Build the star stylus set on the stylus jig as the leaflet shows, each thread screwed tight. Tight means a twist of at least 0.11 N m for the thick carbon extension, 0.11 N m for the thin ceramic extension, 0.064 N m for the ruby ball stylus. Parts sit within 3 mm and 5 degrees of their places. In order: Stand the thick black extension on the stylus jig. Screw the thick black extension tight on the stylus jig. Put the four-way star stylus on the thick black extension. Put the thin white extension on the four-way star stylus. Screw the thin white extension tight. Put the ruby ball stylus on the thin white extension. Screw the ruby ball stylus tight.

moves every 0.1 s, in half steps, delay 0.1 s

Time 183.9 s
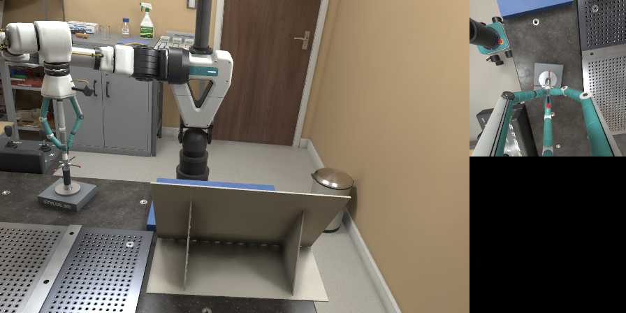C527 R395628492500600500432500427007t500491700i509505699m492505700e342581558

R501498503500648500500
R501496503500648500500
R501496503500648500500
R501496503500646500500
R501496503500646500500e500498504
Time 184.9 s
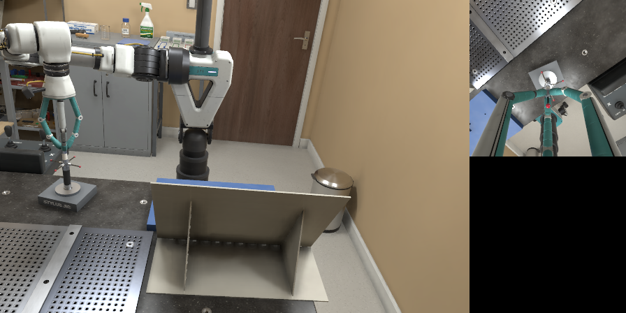C527 R395628492500600500458500591006t500491700i509505699m492505700e342581558

R500496504500646500500i486494495m513489494
R502496505500646500500
R503498503500646500500
R503496503500646500500
R503496503500648500500
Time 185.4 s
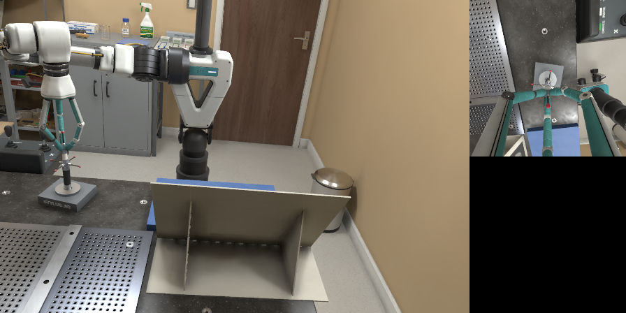C527 R395628492500600500555500583006t500491700i509505699m491504700e342580559

R503496503500648500500e500496504
R503496503500648500500
R503496503500646500500
R503496503500646500500
R503496503500624500500t500506498i493497497m507495497
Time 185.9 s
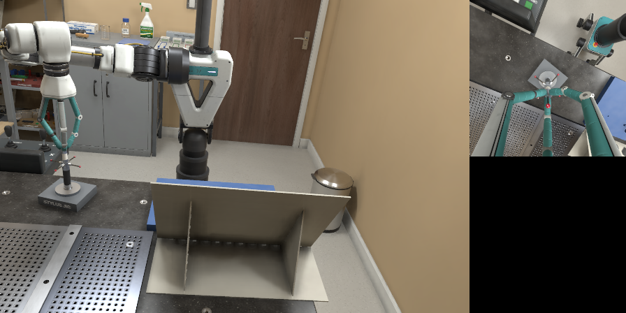C527 R395628492500600500599500485006t500491700i509505699m491504700e342580559

R503496503500584500500t500499500i500500501m501500500
R503496503500520500500i501500500m499500500
R503498503500452500500t500499500i501501500m499501500
R501498503500398500500t500498499i502501499m498501499e501500503
R501498503500370500500t500498500i502502500m498501500
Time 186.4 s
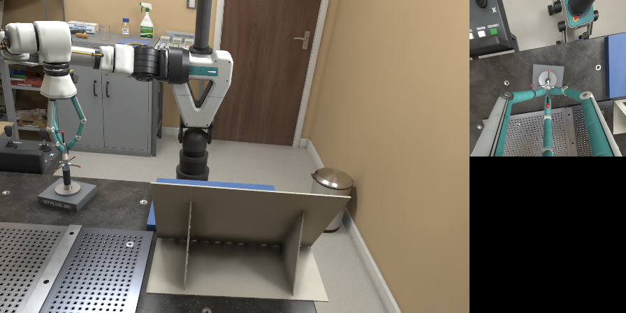C527 R395628492500600500583500444010t500489700i510506700m489506700e342580559

R502496501500358500500t500494500i505503500m495503500
R504496501500354500500i503502500m497502500
R503498503499354502500t500497500i502501500
R501498503499354502500e498502506
R501498503500354500500
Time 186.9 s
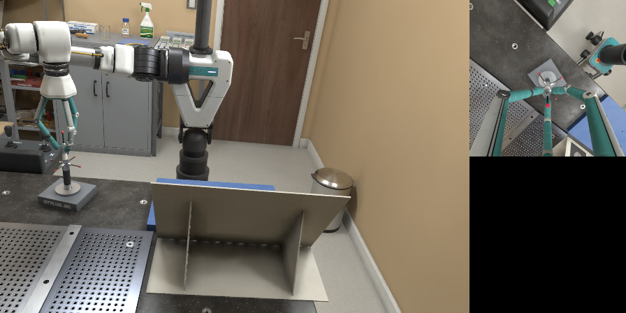C527 R395628492500600500594500535021t500483700i514508699m485508700e342580558

R501496503500352500500
R503498503500352500500
R503498503500352500500
R503496503500354500500e498502506
R501496503500354500500
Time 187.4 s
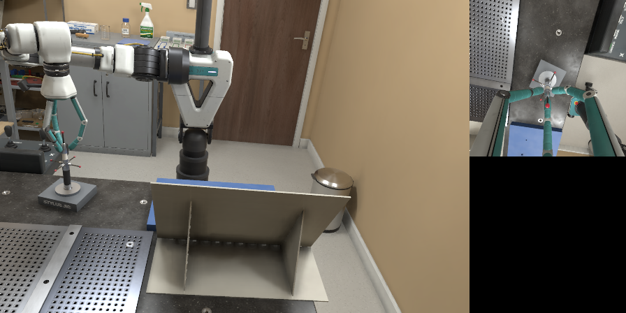C527 R395628492500600500528500596021t500483700i514508699m485508700e342581558

R502496501500354500500
R502498501500352500500
R501498503500352500500
R501498503498354499500e498500510
R503496503498354499500
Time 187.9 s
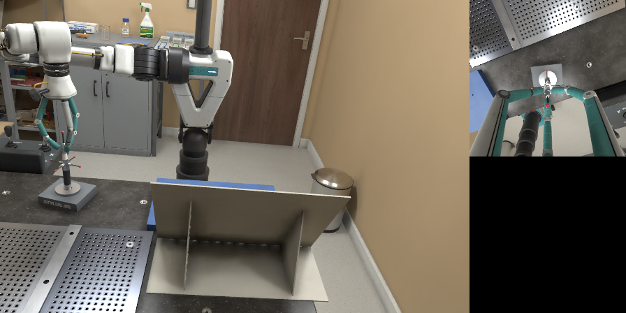C527 R395628492500600500425500566021t500483700i514508699m485508700e343581558

R503496503500354500500
R503498503500352500500
R501498503500352500500
R501498503500352500500
R501496503500354500500
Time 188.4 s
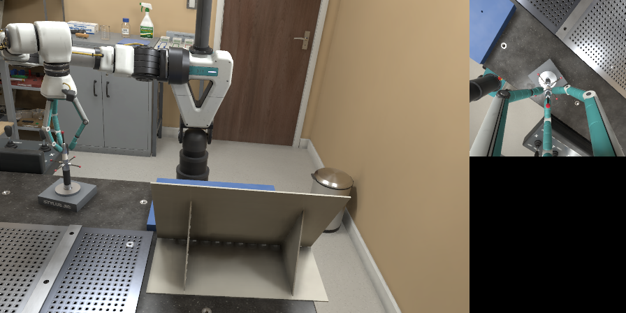C527 R395628492500600500405500470021t500483700i514508699m485508700e342581558

R504498501500354500500e501500503
R502498501500354500500
R501496503500352500500
R501496503500352500500
R503498503500376500500t500506500i496498500m505498500
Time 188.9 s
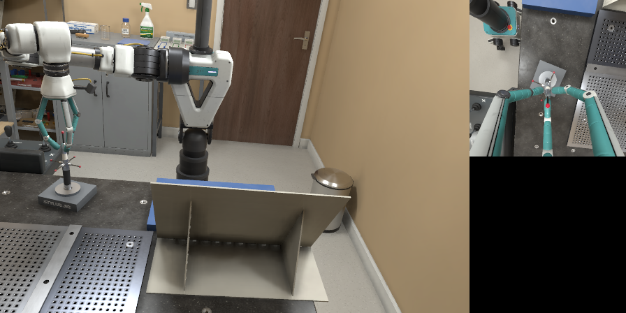C527 R395628492500600500476500403021t500483700i514508699m485508700e342581558

R503498503499416502500
R503498503499456502500t500506500i496498500m505497500
Rt500506500i496498500m505497500
R501496503500494500500t500506500i496498501m501499500
Rt500501499i496497500
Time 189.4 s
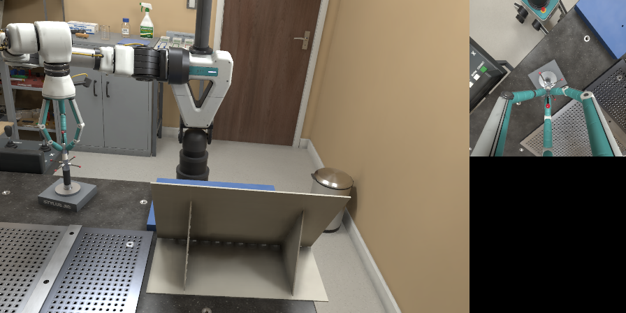C527 R395628492500600500533500406010t500490700i510506699m490506700e342582558

Rt500505498i496497498m507496497
R502498501t500509496i491494495m513492495
Rt500510496m512493495
hold
R503496503500524500500t500509497i490495496
R503496503500566500500e500496506
